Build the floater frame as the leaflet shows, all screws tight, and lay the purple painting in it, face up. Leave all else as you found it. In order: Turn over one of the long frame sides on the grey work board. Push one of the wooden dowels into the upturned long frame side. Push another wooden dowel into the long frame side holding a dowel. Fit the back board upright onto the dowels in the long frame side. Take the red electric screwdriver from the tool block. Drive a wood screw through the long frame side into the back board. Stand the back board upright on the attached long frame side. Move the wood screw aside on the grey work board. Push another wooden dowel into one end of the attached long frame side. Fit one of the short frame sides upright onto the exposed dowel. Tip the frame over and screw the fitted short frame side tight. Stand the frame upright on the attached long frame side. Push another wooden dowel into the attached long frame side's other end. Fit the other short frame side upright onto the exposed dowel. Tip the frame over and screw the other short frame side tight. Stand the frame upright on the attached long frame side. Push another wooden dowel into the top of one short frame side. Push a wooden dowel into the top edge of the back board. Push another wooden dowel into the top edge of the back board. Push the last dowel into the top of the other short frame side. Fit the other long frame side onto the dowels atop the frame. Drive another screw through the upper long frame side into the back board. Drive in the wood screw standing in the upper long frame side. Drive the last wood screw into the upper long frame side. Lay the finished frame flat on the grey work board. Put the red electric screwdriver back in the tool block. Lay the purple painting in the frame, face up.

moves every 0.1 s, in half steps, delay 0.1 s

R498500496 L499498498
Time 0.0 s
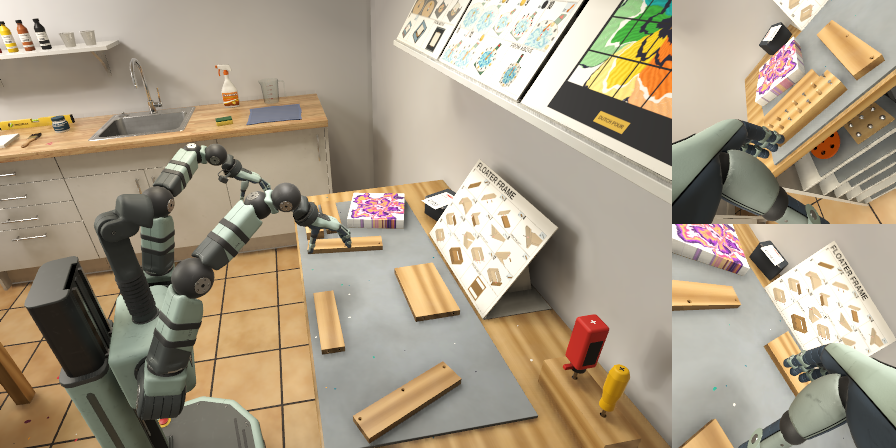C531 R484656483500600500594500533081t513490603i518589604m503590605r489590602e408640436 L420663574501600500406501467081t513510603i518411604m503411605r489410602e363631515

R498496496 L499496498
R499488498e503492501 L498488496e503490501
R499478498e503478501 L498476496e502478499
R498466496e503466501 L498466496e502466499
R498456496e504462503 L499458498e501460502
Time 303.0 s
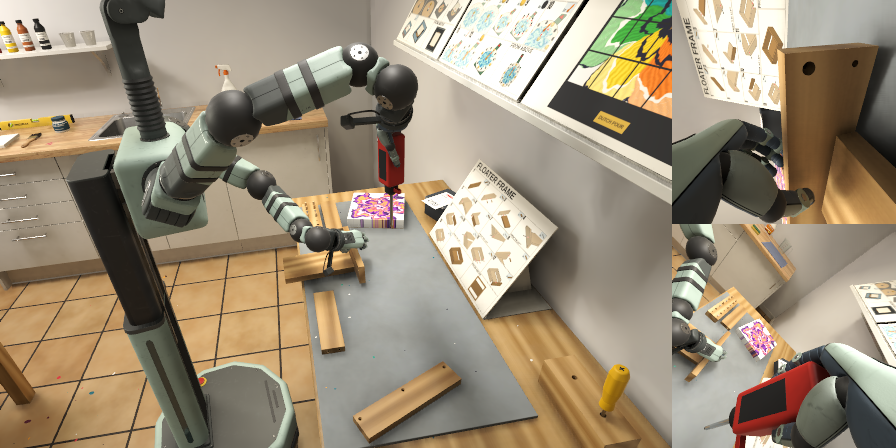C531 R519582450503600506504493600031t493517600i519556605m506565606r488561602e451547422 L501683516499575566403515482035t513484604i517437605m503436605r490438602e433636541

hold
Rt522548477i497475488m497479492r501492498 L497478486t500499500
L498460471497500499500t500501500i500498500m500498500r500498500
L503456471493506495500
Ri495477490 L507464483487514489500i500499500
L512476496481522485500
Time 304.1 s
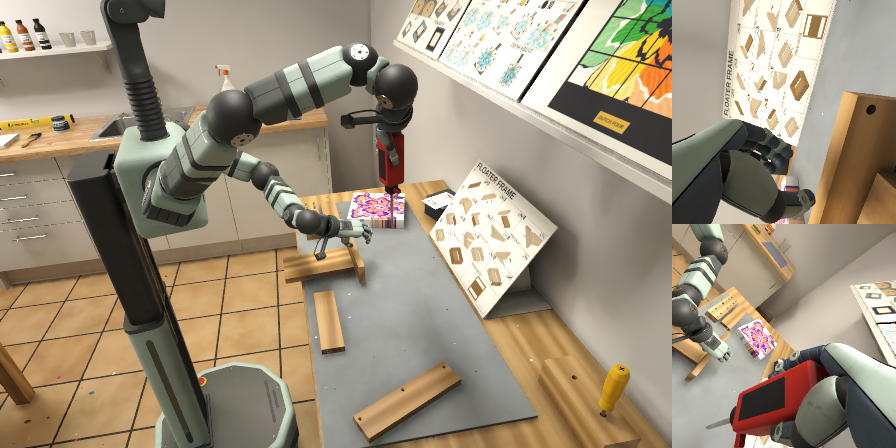C531 R519582450503600506504494600032t495517601i523557605m504566606r486561601e451547422 L505674511525586546404528498037t513485604i517436605m503435605r490435602e434635556

L480500502474524485500e472522558
L472498504472522486500e469520560
Rt519548477i496473487 L465500503472522486500e463522558
L462496502472522486500
L455492501470522487500
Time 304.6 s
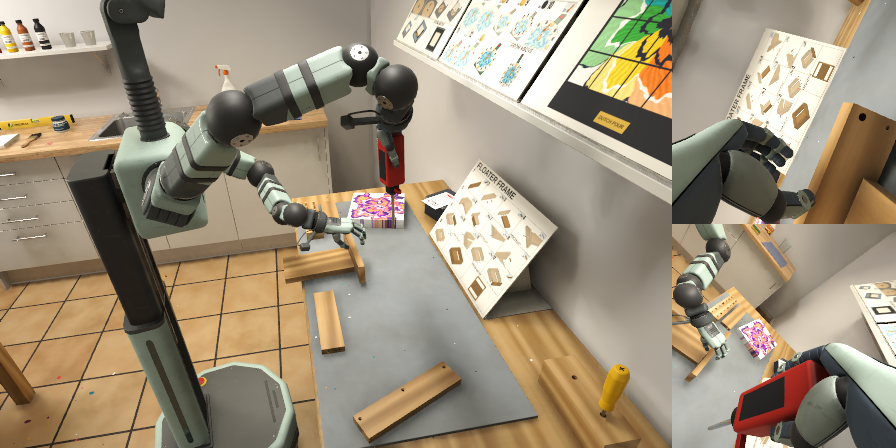C531 R519582450503600506504493600032t495517601i520557605m504566606r486561601e451547422 L501674510543589516410542510037t513485604i517436605m503435605r490435602e426640572

L451490502468520488500
L445488503468520488500
L441484505468520488500e449512553
L437480509467518489500
L435478510466516487500
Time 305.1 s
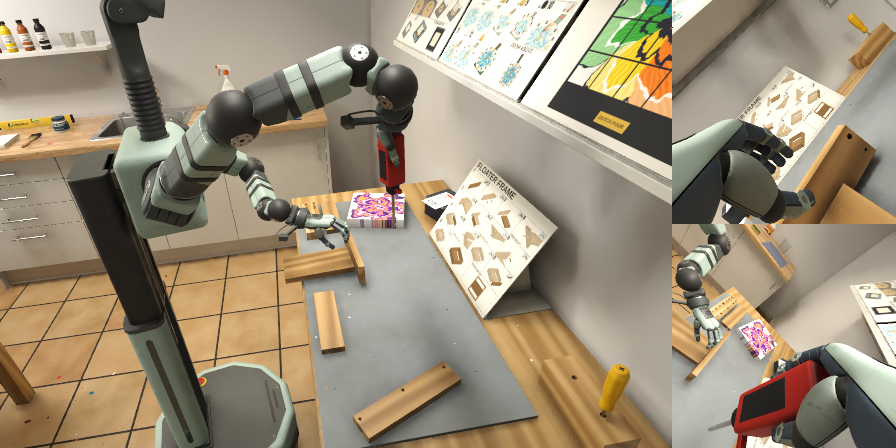C531 R519582450503600506504493600032t494517601i521557605m504566606r486561601e451547422 L489672509553583483418555513037t513485604i517436605m503435605r490435602e415643587

L432474514466514487500
L432472516466514487500
L431468519464512488500
L428468523464512488500e436494541
L429470529464510488500e431494537
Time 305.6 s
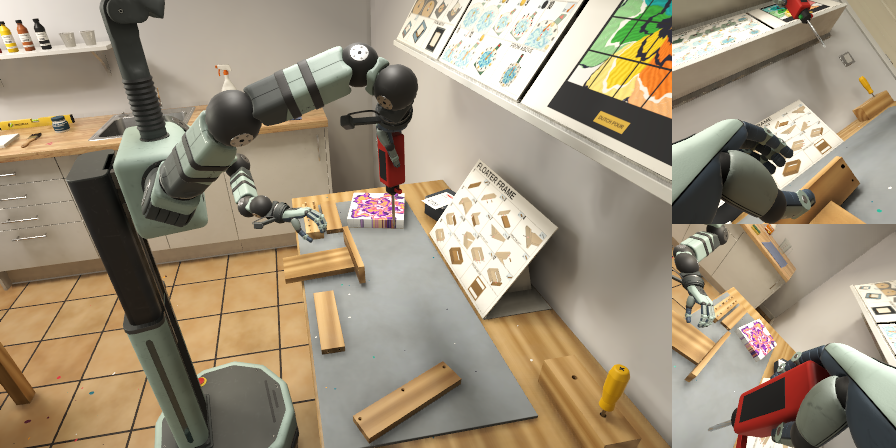C531 R519582450503600506504493600032t494517601i521557605m504566606r486561601e452547422 L472664512557566452425567504037t513485604i517436605m503435605r490435602e400643600

L430476531465508485500
Rt520547478i496474488r504492498 L435492526470506482500
L438510520477504478500
L447536508489502472500
L454558500501500463500
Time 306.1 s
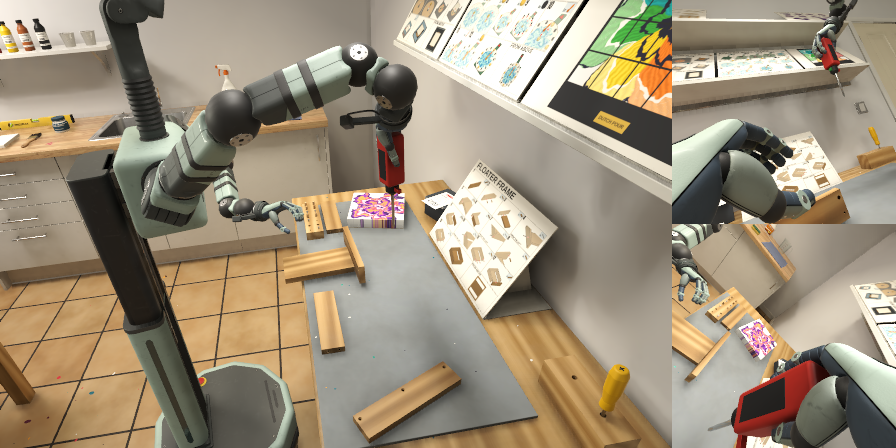C531 R519582450503600506504493600031t494517601i521556605m504566606r486561601e452547422 L455660518561542432435575489037t513485604i517436605m503435605r490435602e384643606

L456572494506500460500
L457574491508500459500
L461576491507500462500
L466576491507500462500e472558422
L477574494507500462500e461560407
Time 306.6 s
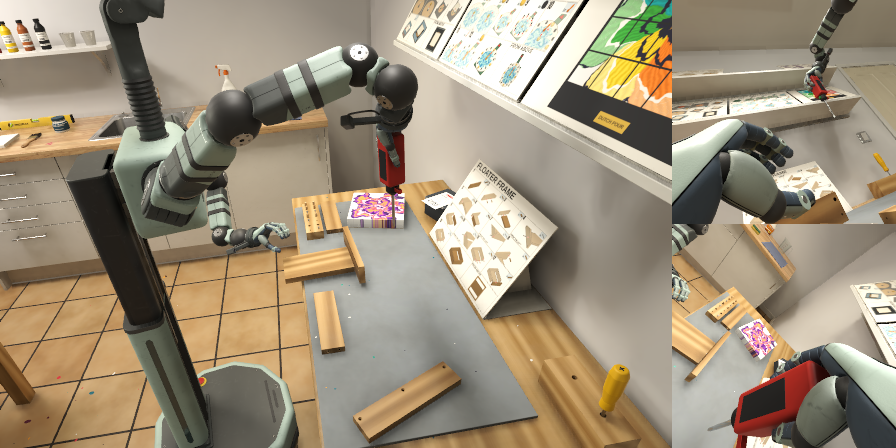C531 R519582450503600506504494600031t493517600i521556605m504566606r486561601e452547422 L445677517571521433464593492037t513485604i517436605m503435605r490435602e380656594

L487574498507500462500e461558385
L493568499508500468500e472550376
L496558500506500478500e483534384
L496536502504500486500
hold
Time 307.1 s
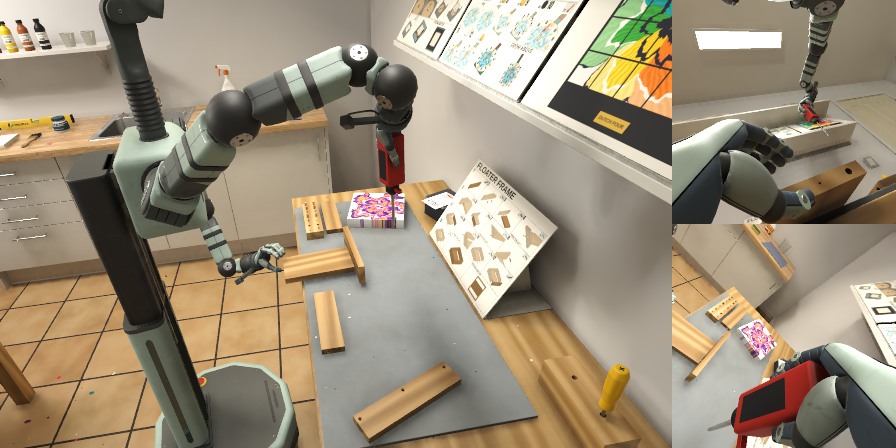C531 R519582450503600506504493600031t493517600i521556605m504566606r486561601e452547422 L442694516575503433493600497037t513485604i517436605m503435605r490435602e371669566

L497502504
L497500504
hold
hold
hold
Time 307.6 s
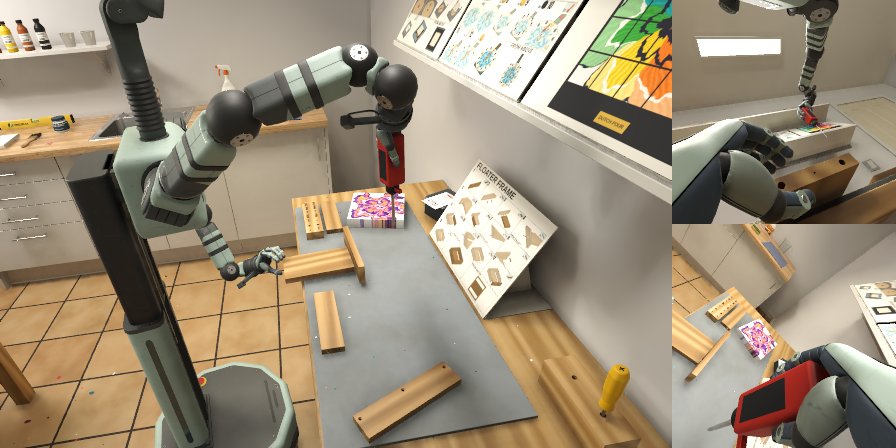C531 R519582450503600506504494600031t493517600i521556605m504566606r486561601e452547422 L442696517575502433495600497037t513485604i517436605m503435605r490435602e371670561

hold
L500500500
hold
L498498501
hold
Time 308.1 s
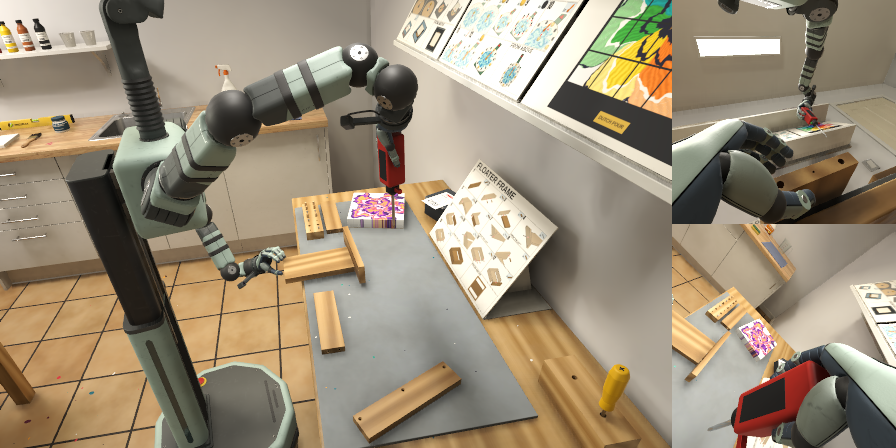C531 R519582450503600506504493600031t493517600i521556605m504566606r486561601e452547422 L442696516575502433495600498037t513485604i517436605m503435605r490435602e371670561

hold
L511496492495504503500
L525494482489506506500t500499500i500502500m500501500r500501500
L534494475490504503500t500495500i500505500m500505500r500505500
L533498473i500505500
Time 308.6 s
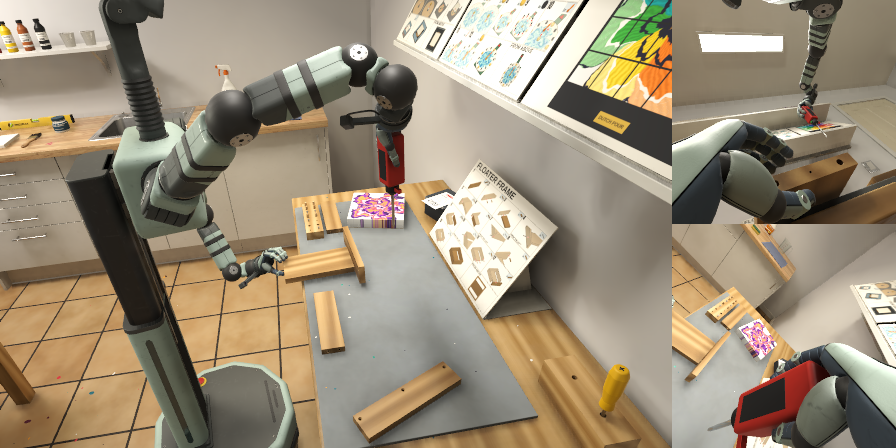C531 R519582450503600506504493600031t493517600i521556605m504566606r486561601e452547422 L444696514573501432493600494037t513485604i517436605m503435605r490435602e373670560

L519498481i500505500m500505500r500505500
Lt500497500i500505500m500505500r500504500
Lt500497500i500505500m500505500r500504500
Li500505500m500505500r500504500
Lt500497500i500505500m500505500r500504500
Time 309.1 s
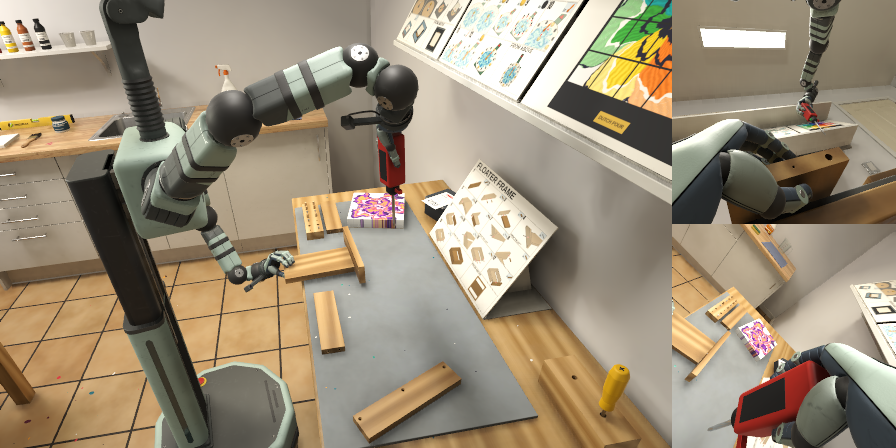C531 R519582450503600506504493600031t493517600i521556605m504566606r486561601e452547422 L449695510573500431493599492024t513480604i517444605m504443605r490442602e376670556

Lt500497500i500505500m500505500r500504500
Lt500497500i500506500m500501500r500504500
Rt519547478i496474487m501477490 Lt500496501i500506500m500499500r500504500
Lt500495499i500504499m500502499r500501500
Lt502481494i500510496m500506498r500502499
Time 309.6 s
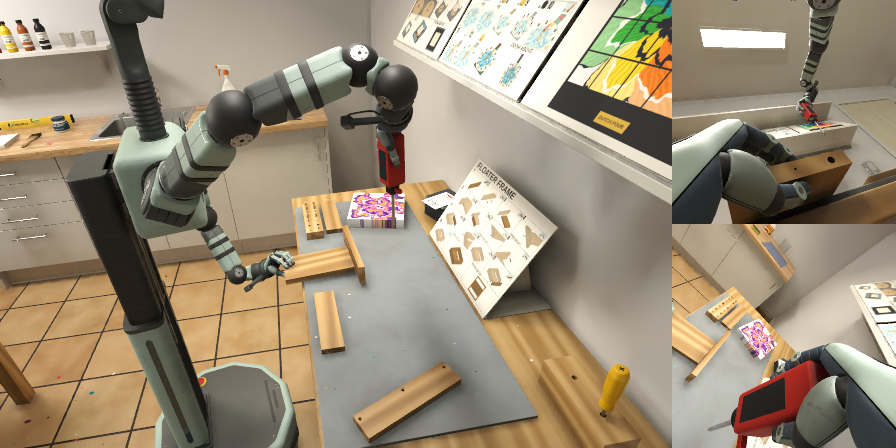C531 R519582450503600506504493600031t493517600i521556605m505565606r486561601e452547422 L449695510573500431493599492017t513478605i518450606m504447605r490447602e376670556

Rt522546479m498479492r503490498 Lt503470486i499516492m500510496r500505498
Lt504468485i499519491m500510496
Rt525546480m497480493 L498500501t504468484i499521490m501512495
L501494502500500504500
L504480503502500512500
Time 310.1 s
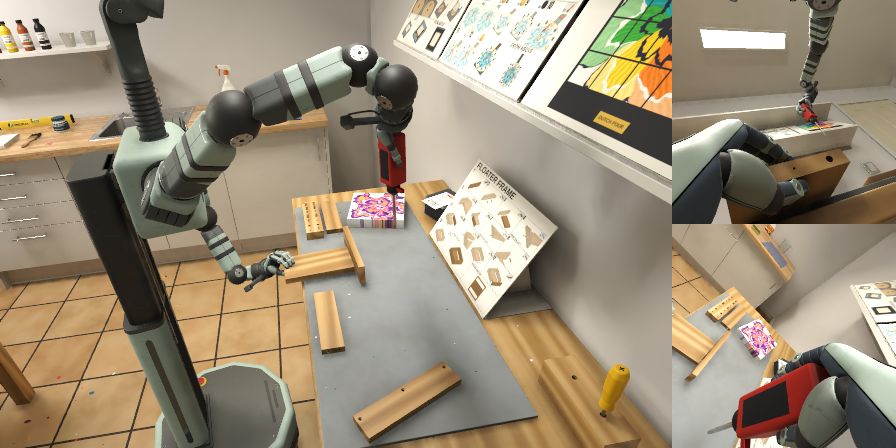C531 R519582450503600506504493600029t489518599i519555604m506564605r486562602e452547422 L449695510573500431493599492012t512474604i515450605m503449605r489447602e376670556

Rt526547479m499479492 L503464505503502519500m500511496
L502450508502502529500e518462634
L502442508501500536500
L507434505499500537500
L514430504495502537500
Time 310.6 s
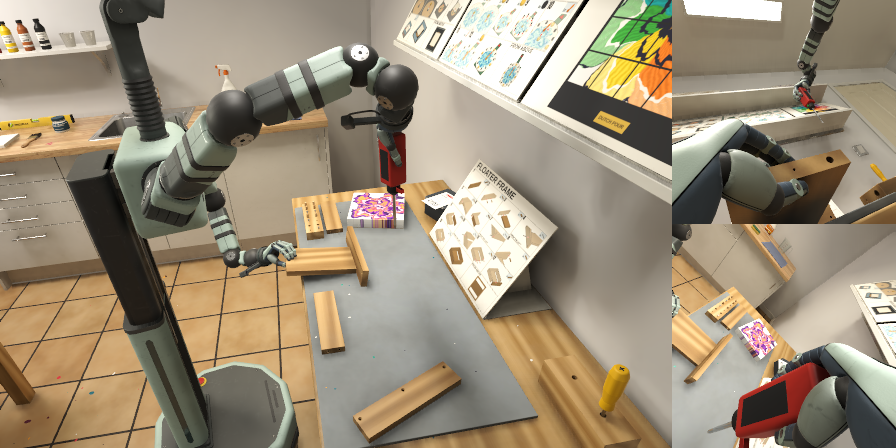C531 R519582450503600506504494600030t490517600i519555604m505564605r486562602e452547422 L451686511571516431474596495012t512475604i515451605m504450605r489448602e380663581

L520430503494502535500
R496496500 L527432504494500535500
L535432506494500535500
L541434509492502536500e519462540
Rt526548478 L547440511494502535500
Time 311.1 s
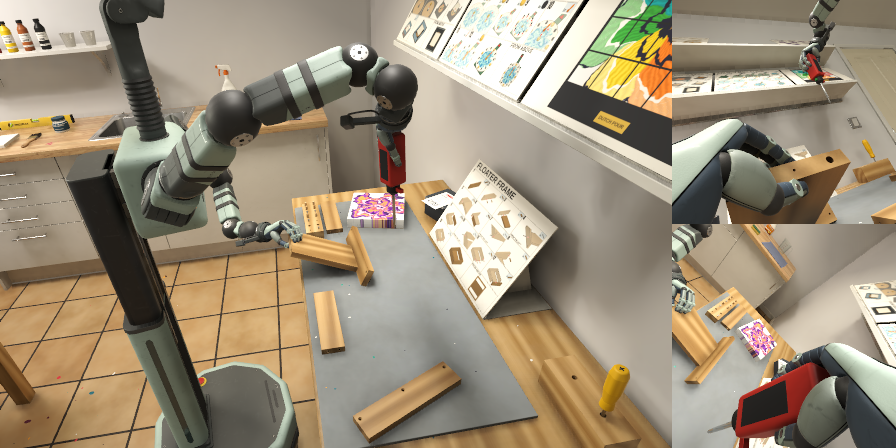C531 R519582450503600506504493600030t490517600i519555604m505564605r486562602e452547422 L457670512562535430444582492012t511475604i515451605m504450605r489448602e385651598

L549444510494500535500
L554446512494500535500
L556452511495500537500
L560456511495500537500
L563460511495500537500
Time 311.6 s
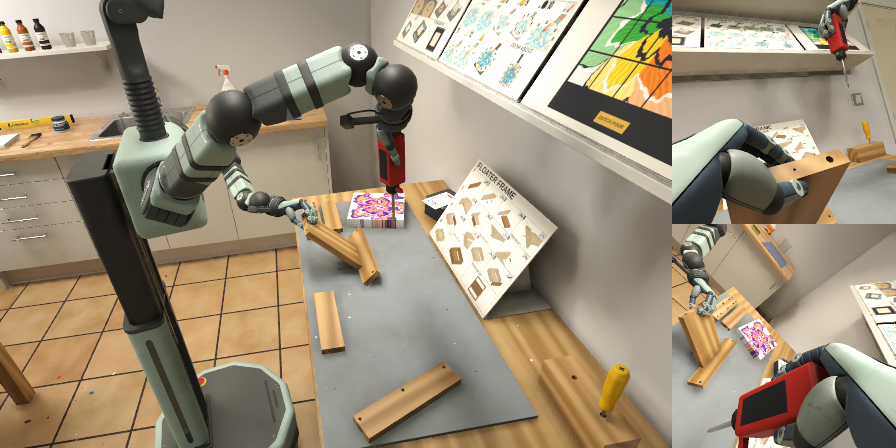C531 R519582450503600506504494600030t491517600i519555604m505564605r486562602e452547423 L471656514548549427421560488012t512475604i515451605m504450605r489448602e394640606

L566466512495500537500e553434514
L568470513495500537500e555436505
L569476515495500537500e557438496
L571480514496500539500
L571486514496500539500
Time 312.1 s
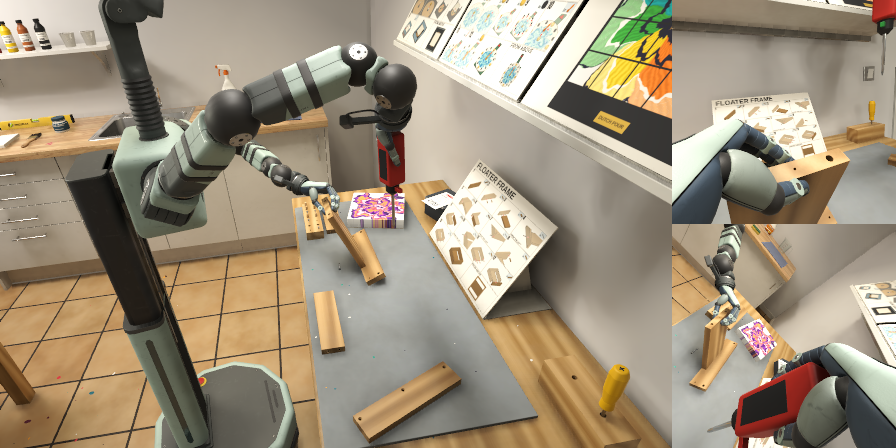C531 R519582450503600506504494600030t491517600i519555604m505564605r486562602e452547422 L488646517531558425406532486012t513475604i515451605m504450605r489449601e409623608

L571490514496500539500
L568496513494500540500
L561498512495500537500
Rt526548477r503491497 L549500510496500530500e544478460
L533502507498500522500
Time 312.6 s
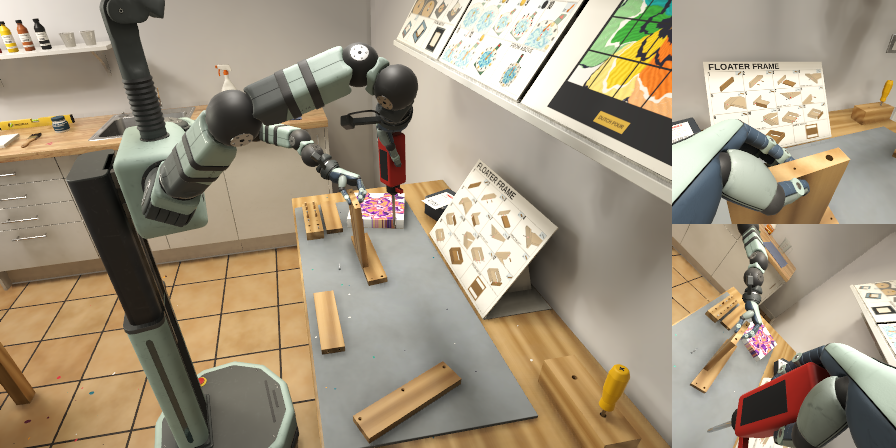C531 R519582450503600506504494600030t491517600i519555604m505564605r486562602e452547422 L506643519511561422401499485012t513475604i515451605m504450605r489449601e423610601

L514500504
L501502502500500504500
hold
hold
Lt502477491i501514494m500506497r500502500
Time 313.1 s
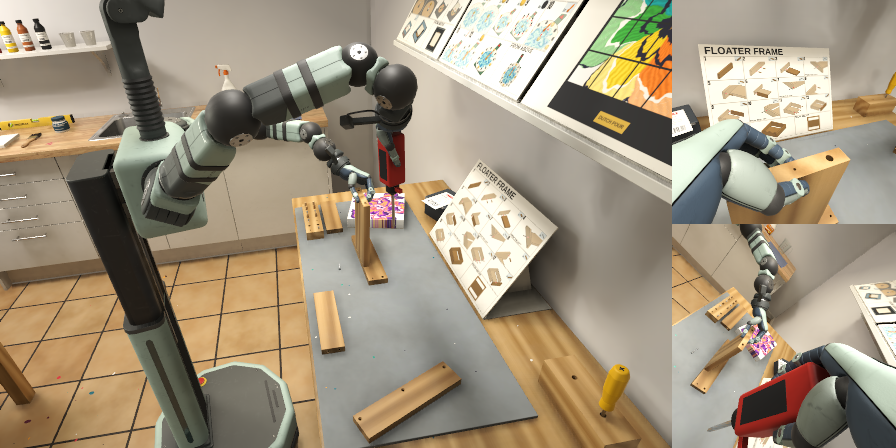C531 R519582450503600506504493600031t492517600i519556604m505564605r486561601e451547422 L511642520505561421402489485012t513475604i515451605m504450605r489449601e427608597

L496502502t500494499i501503499m500502499r500501500
Lt500501500i500499500m500499500r500499500
hold
Li499499500m500499500r500498500
Lt500499499i499499500m500498500r500498500
Lt500502499i499496500m500496500r500496500
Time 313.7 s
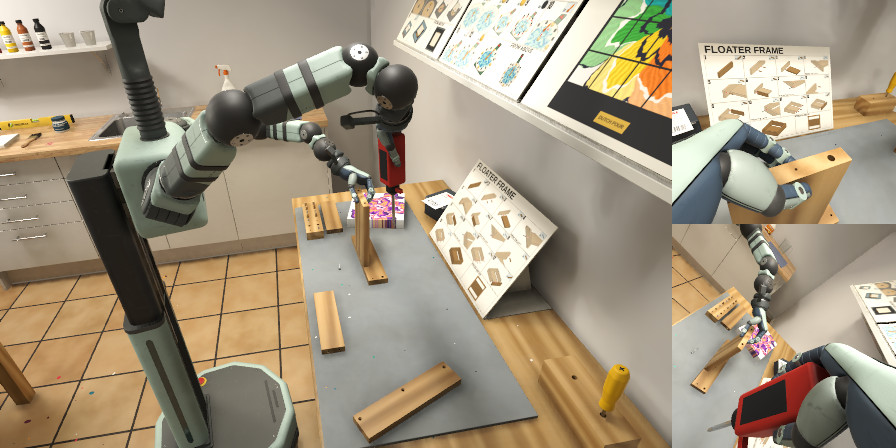C531 R519582450503600506504493600031t492517600i519556604m505564605r486561601e451547422 L511643520505561421402489485017t513479605i515450605m504449605r489448602e427608597

Lt500505500i501491500m500492500r500493500
L496498502t500508500i502489500m500490500r500490500
Lt500507500
Li502495500r500496500
Lt500500501
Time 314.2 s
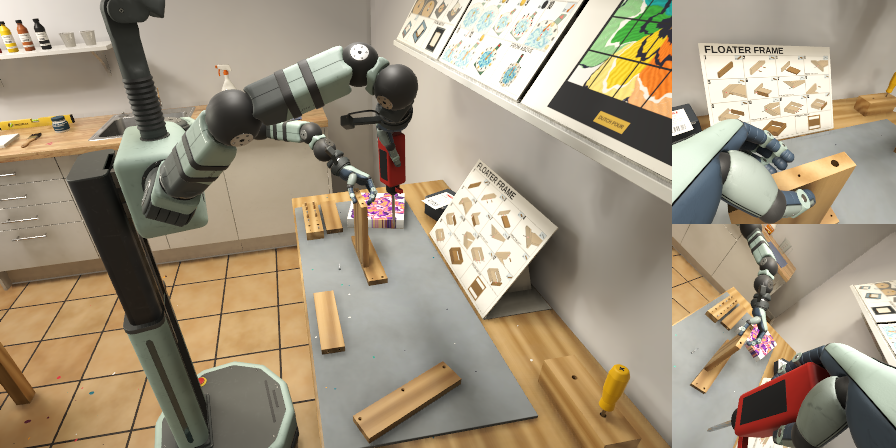C531 R519582450503600506504493600031t492517600i519556604m505564605r486561601e451547422 L511643520505561421402489485035t512486604i516439605m503439605r489438602e427608597

Lt500497500
L494498501
Lt500497500
Rt527549477
hold
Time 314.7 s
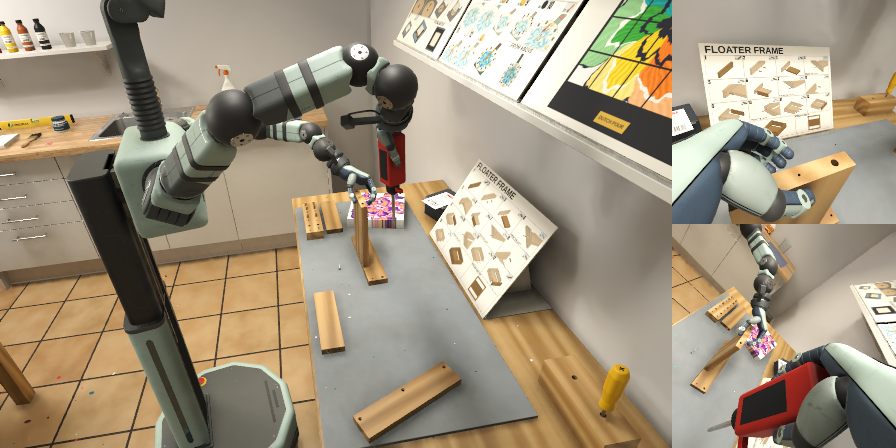C531 R519582450503600506504493600031t492517600i519556604m505564605r486561601e451547422 L511643520505561421402489485035t513485604i517437605m503438605r489437602e427608597

hold
L494474531
L494456556
Rt523549476 L493462547499500498500
hold
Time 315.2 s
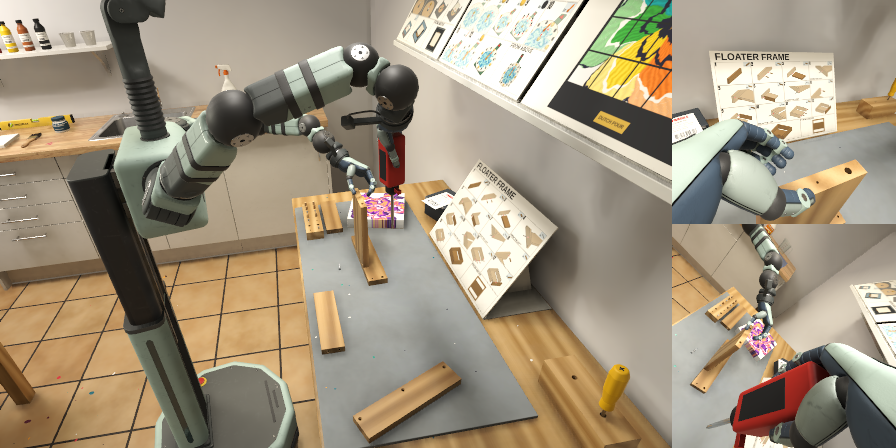C531 R519582450503600506504493600032t495516601i519557604m505565605r486561601e451547422 L510637527505561421402489485034t513484605i517437605m503438605r489437602e425605600

L496496502
hold
hold
hold
Rt521549476 L495478503
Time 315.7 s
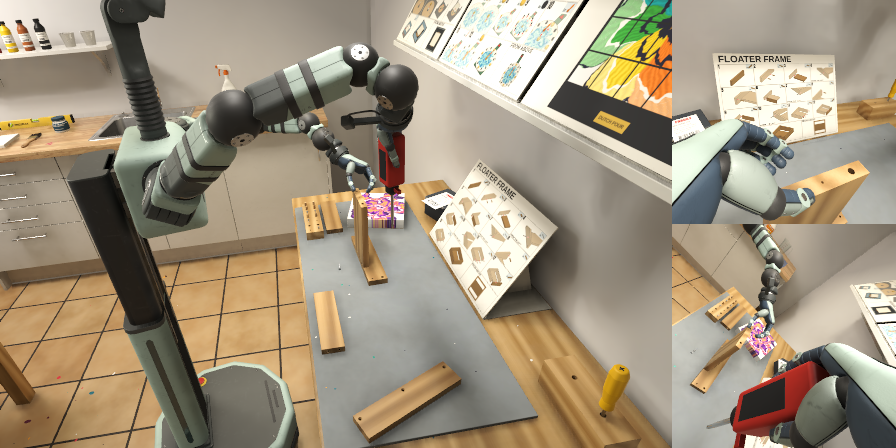C531 R519582450503600506504493600032t495516601i519557604m505565605r486561601e451547422 L510637528505561421402489485034t513484605i517437605m503438605r489437602e424604601

L495462503
L496468502
hold
hold
hold
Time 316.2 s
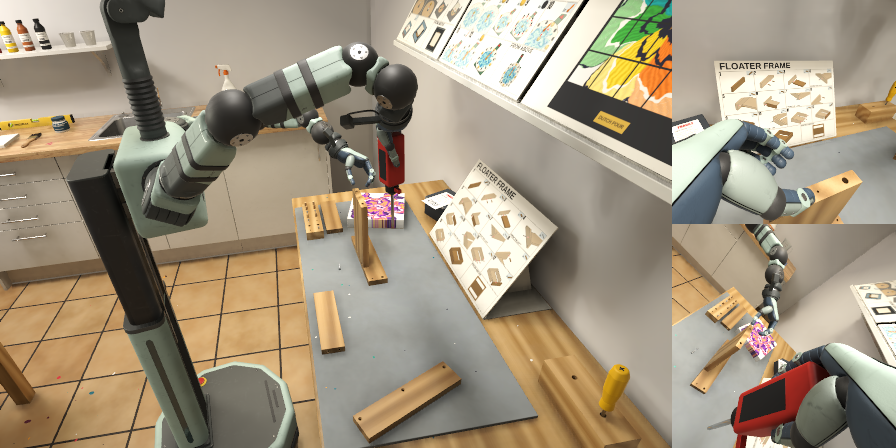C531 R519582450503600506504493600032t494517601i519557604m505565605r486561601e451547422 L510632528505561421402489485034t513484605i517437605m503438605r489437602e424601601

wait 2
Lt500501500i500499500
Lt500506501i499492502m500507497r500505499
Lt500515501i498483501m500519483r501518490
Lt500522499i496478498m501525467r502527473
Lt500521498i496482497m502518463r502524460
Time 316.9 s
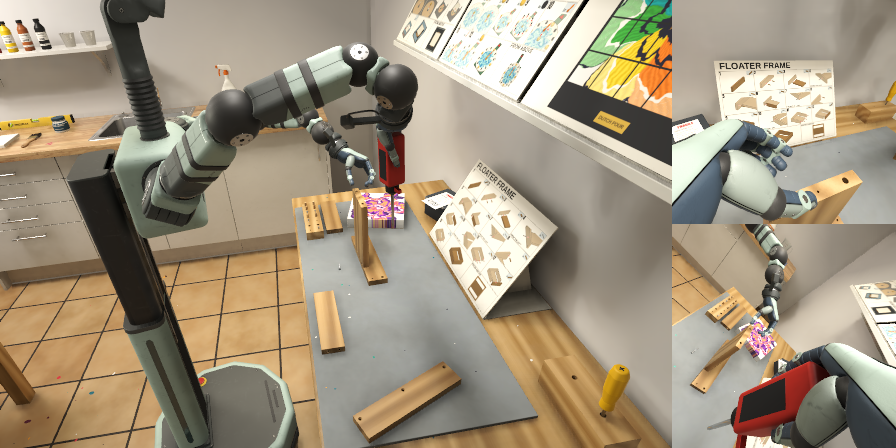C531 R519582450503600506504493600032t494517601i519557604m505565605r486561601e451547422 L510632528505561421402489485040t512490606i517429607m503446600r489444599e424601601

Lm501507475r502511466
Lr501502480
Lm500500496
Rt521548478 Lr500500497
L481492499503500501500t500493501i500503501
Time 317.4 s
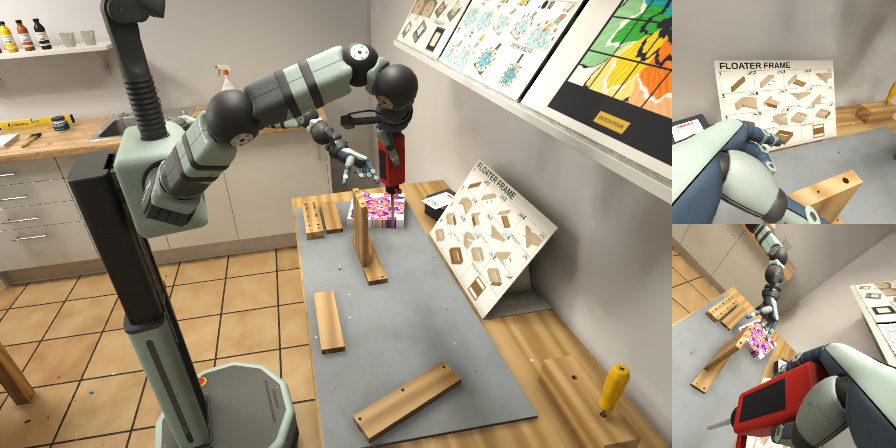C531 R519582450503600506504493600032t494517601i519557604m505565605r486561601e451547422 L510632528505561421402489485061t512510603i513411604m505463564r492466557e424601601

L456480494509502500500t500490498i500506501e491492509
L431466490516502500500t500487493i500509498
L410458485521504500500t500488488i500510493
L400454483523504501500t500489488i500510489
L397452483523504501500t501490493i500510489
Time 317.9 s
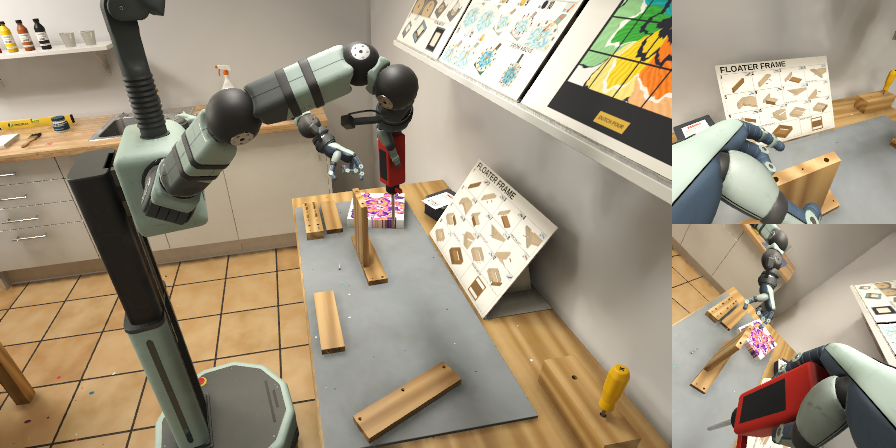C531 R519582450503600506504493600031t493517601i519556604m505565605r486561601e451546421 L498626526504569427401491486041t513496598i513422603m505463562r492466556e421596605

L398452484523504501500t501489497i500509493
L398454484525504500500t501490499i501510497e493436492
L408456472526504502500t501490499i501510499e504420473
L423462450528504501500t501492500i501510500e511388444
L454486436529504503500i501505500e520380419
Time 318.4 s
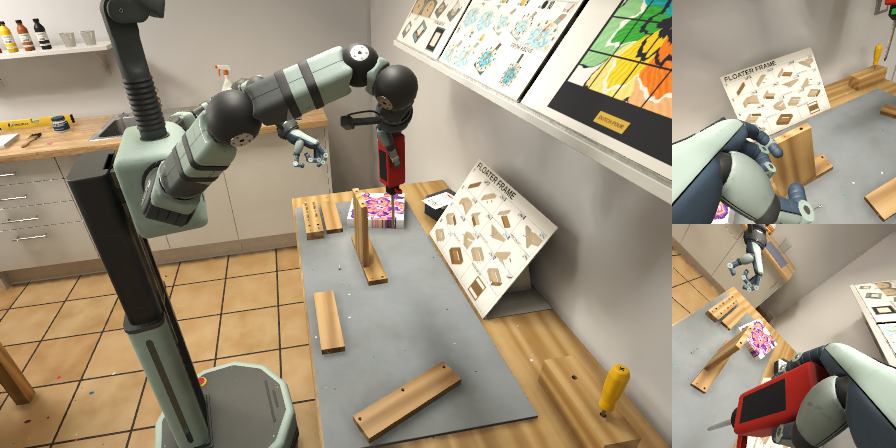C531 R519582450503600506504494600031t493517601i519556604m505565605r486561601e452547422 L472615522502583444401494487018t514481591i514438592m505463562r492466555e418578604

L493528436529504503500t500497500i500505500e537418405
L520566453528504501500t499503500i500503499
L532590480525504500500t500499497i502510496m500500498r500500498
L532600501523502501500t500502500i500502500m501500500r499500500
L530602509522502499500t501498500m500500501r500500501
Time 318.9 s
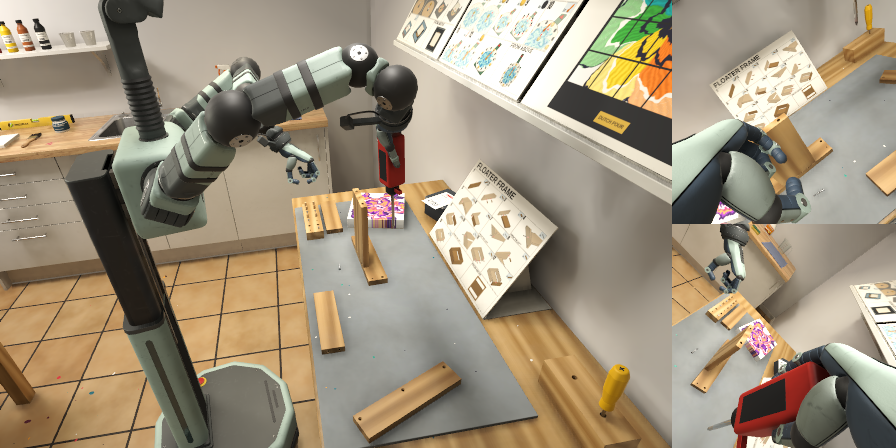C531 R519582449503600507504493600031t493517601i519556604m505565605r486561601e452547422 L471625509500594466401496489010t514477590i515446591m505464562r492466555e428562583

L526602506522504499500t500494499i500503499m500499500r500500499e543550454
L526602502524504498500t500498500i500499500m500500501r500500501e542556452
L527600499525504500500e539558450
L528602501523502501500t500502501m500500501r500500501
L530604504522502499500
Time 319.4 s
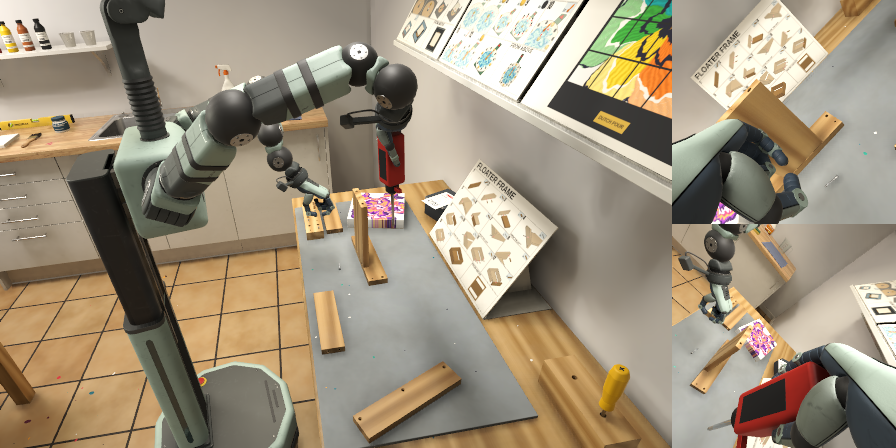C531 R519582450503600506504493600031t493517601i519556604m505565605r486561601e451547422 L479652511499599487400498491005t514474590i515448591m505464562r491466556e439575571

L531602506522504499500i500499501
L530602504522504499500e521572446
L527602504522502499500e517580443
L523592501521502498500e508574443
L519572501517504498500e500560454
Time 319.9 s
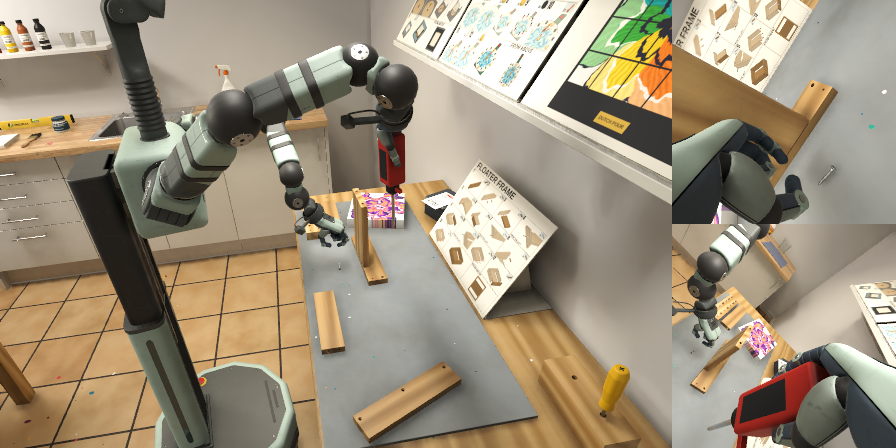C531 R519582450503600506504494600031t493517601i519556604m505565605r486561601e451547422 L488680512498600508400499493008t514475590i515446592m505463563r492466556e444592556

L513546502511502499500e501540472
L505520504e499520485
Le501500493
hold
hold
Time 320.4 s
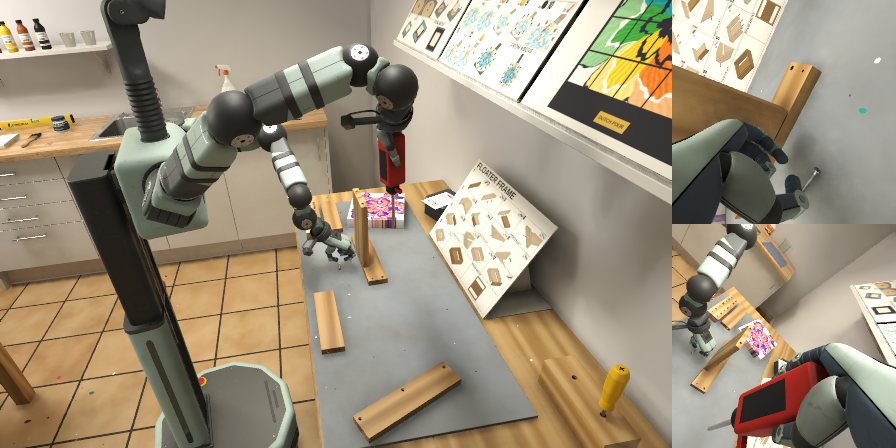C531 R519582450503600506504494600031t493517601i519556604m505565605r486561601e451547423 L492691512499599517400500495008t514475590i515446592m505463563r492466556e445600549

hold
L494508501500498500500
L490516503
L488520504500496500500
L488518504500496500500
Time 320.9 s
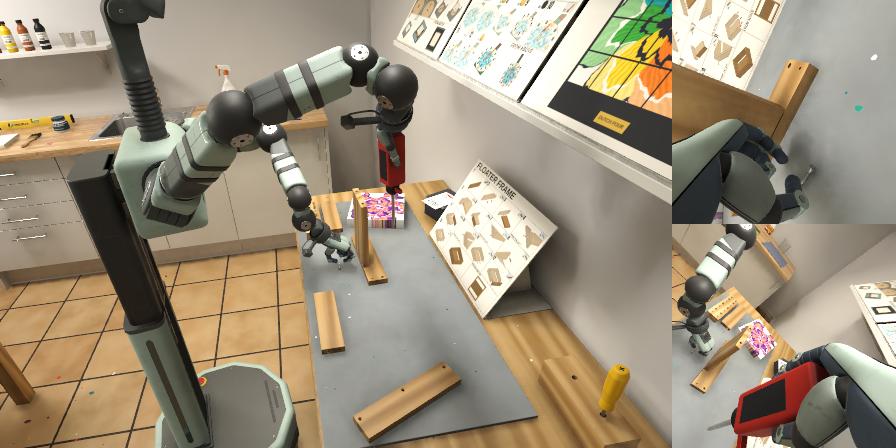C531 R519582450503600506504493600031t493517601i519556604m505565605r486561601e451547422 L491693512499599517400500494008t514475590i515446592m505463563r492466556e445601549

L490512503
hold
hold
hold
L498502501
L498504501
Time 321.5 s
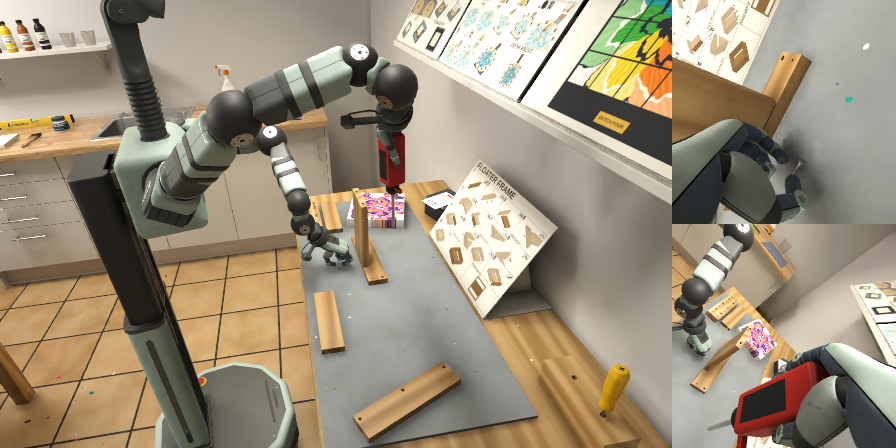C531 R519582450503600506504493600031t493517601i519556604m505565605r486561601e451547422 L490696513498599517400500492008t514475590i515446592m505463563r492466556e444603548

L496506502
L496506502
L496506502
L496506500
L496506500
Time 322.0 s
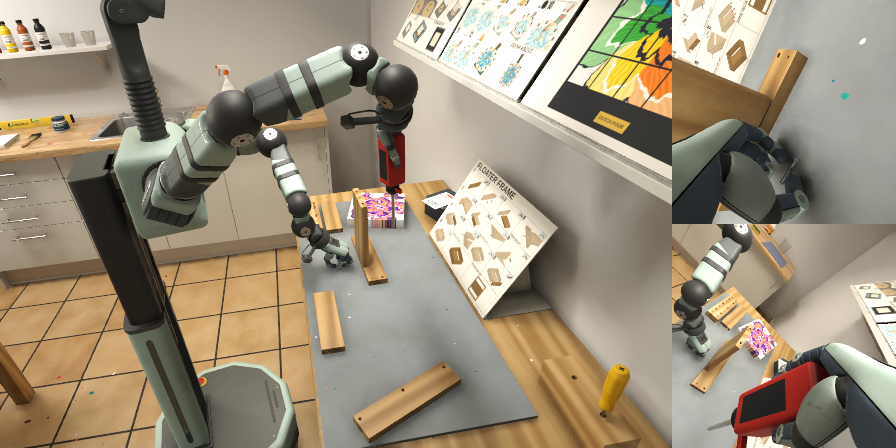C531 R519582450503600506504493600031t493517601i519556604m505565605r486561601e451547422 L490698513498598517400500492008t514475590i515446592m505463563r492466556e444605548

L496498502
hold
hold
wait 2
Rt520548478i497474488m499478491r504491498
Li499500500
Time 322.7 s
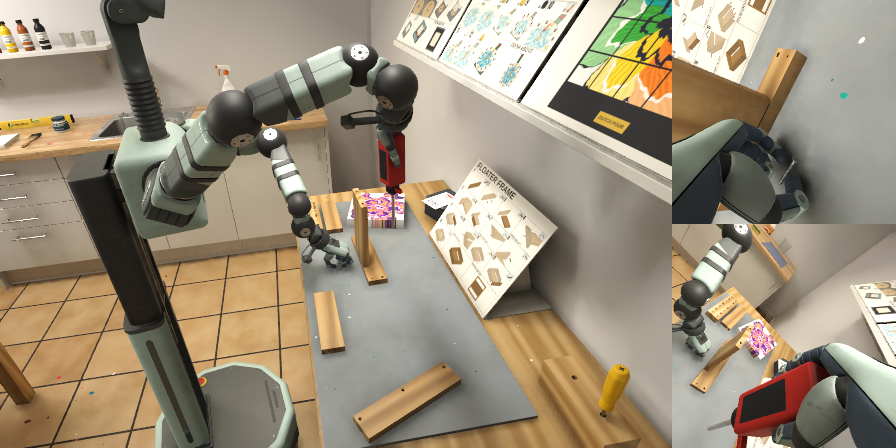C531 R519582450503600506504493600031t493517601i519556604m505565605r486561601e451547422 L490698513498599517400500492008t514475590i515446592m505463563r492466556e444605548

Lt500496500i500504500
Rt522547478i495477490 Lt500495500i500505500
Lt500496500i501505500
Li501505500
Lt500498500i501505500
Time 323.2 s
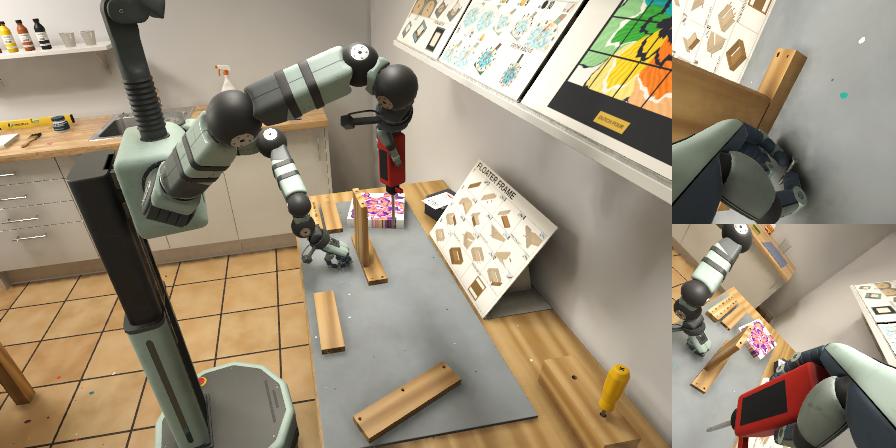C531 R519582450503600506504493600030t491517600i521555604m506564605r487562601e451547422 L490698513498599517400500492002t514471590i515450592m505463563r492466556e444605548

Ri496476488 Lt500498500i500505500
Lt500497500i500505500
Lt500496500
Rt524547478i494478490 L497500499t500501500i500501500
Lt501498498i501503498m500500499r500500499
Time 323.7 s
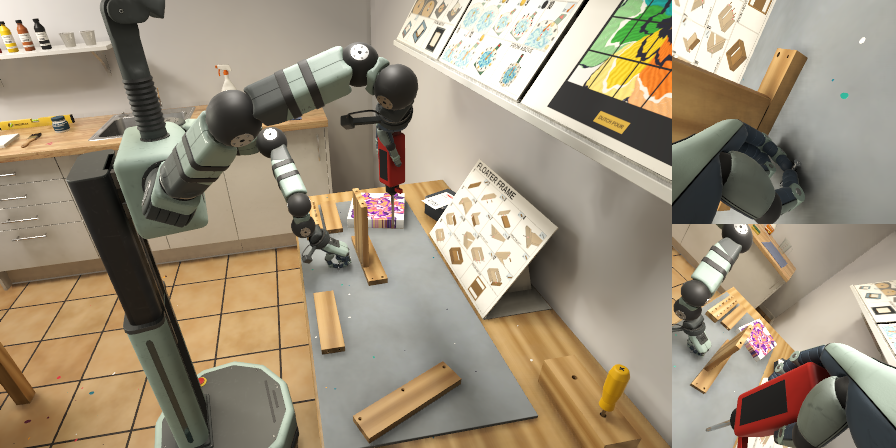C531 R519582450503600506504493600029t491517600i523554604m506564605r488562601e451547422 L490698513498599517400500492000t514469591i516456592m505463563r492466556e444605548

Lt501497497i501504497m500500497r500500497
Rt523548477i491482492 L496500502
Lt500496498m500500497
Ri491480491 L496496502m500500497r500500498
Ri494477489 L496492502r500500498
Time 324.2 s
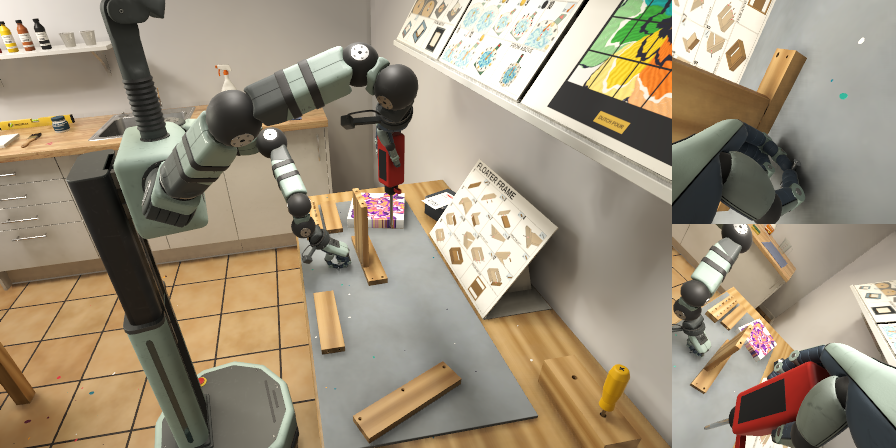C531 R519582450503600506504493600030t493517601i523555604m506565605r488561601e451547422 L490698513498599517400500492000t515469590i516457592m505463560r492466553e444605548

Ri496475488 L496486502m500500497r500500498
L496482502t500497499r500500498
L498472501i500503499r500499499
L498460501
L496456502t501497499m500500501
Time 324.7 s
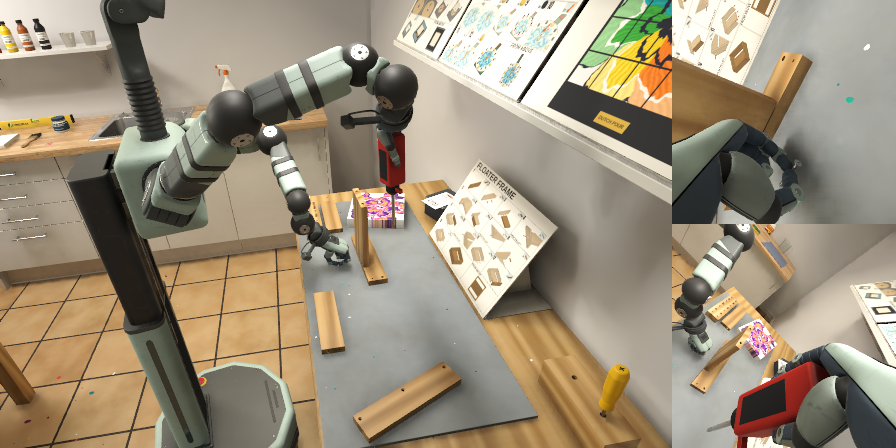C531 R519582450503600506504493600031t492517600i519556605m505564605r487561601e451547422 L490694513498599517400500492000t514469590i516457592m505463556r492466550e445602548

L496462502
L496474502
hold
hold
hold
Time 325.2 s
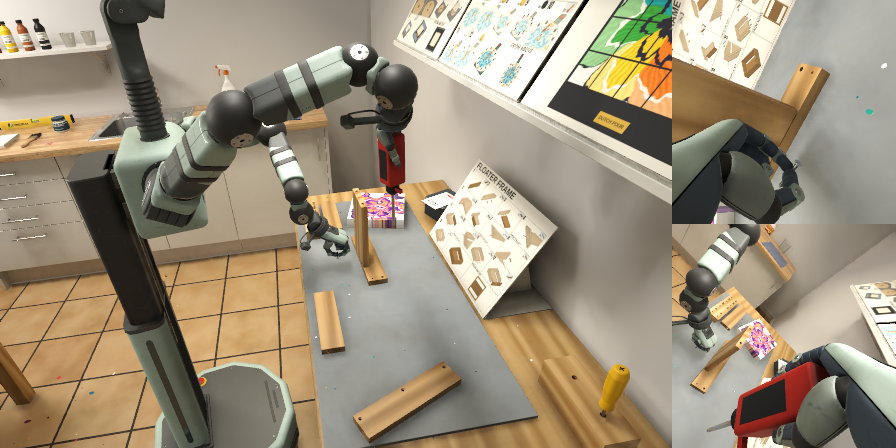C531 R519582450503600506504493600031t492517600i519556605m505564605r487561601e451547422 L490687513498599517400500492000t514469590i516457592m505463557r492465550e445597550

hold
L491496521
L484492545
L478486569
L476484579500500500500e491484575
